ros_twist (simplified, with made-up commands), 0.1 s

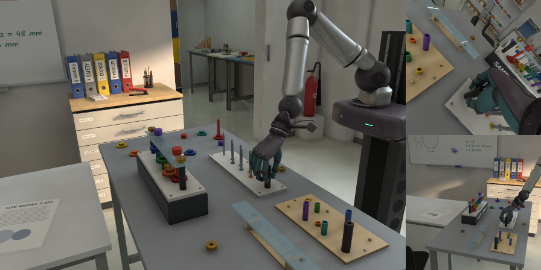R 541 46 50, 0 0 -100, 97 24 0, 22, tips 15 28 124, 21 64 125, 4 66 125, -12 61 122, -28 64 109. Base. Camera 1109 800 532, -39 -86 -34, -90 42 -4

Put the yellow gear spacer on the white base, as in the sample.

twist: {linear: {x: 0.000, y: 0.000, z: 0.000}, angular: {x: 0.00, y: 0.00, z: 0.00}}
gripper: {position: 0.024}
thumb: {thumb_x: 0.000, thumb_y: 0.000, thumb_z: 0.000}
index: {index_x: 0.000, index_y: 0.000, index_z: 0.000}
middle: {middle_x: 0.000, middle_y: 0.000, middle_z: 0.000}
ring: {ring_x: 0.000, ring_y: 0.000, ring_z: 0.000}
little: {little_x: 0.000, little_y: 0.000, little_z: 0.000}
cmd_vel: {linear: {x: 0.000, y: 0.000}, angular: {z: 0.00}}
